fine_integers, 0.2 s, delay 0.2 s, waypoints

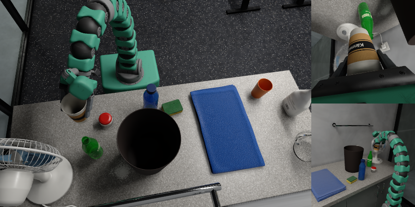R 500 -216 310, 65 -31 -70, 43 90 0, 79. Camera 849 -24 1039, -41 11 -90, 17 98 4
49968,-21647,30970,5157,22968,-2215,7852

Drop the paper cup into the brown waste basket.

53115,-13772,36364,3260,22636,-1417,7745
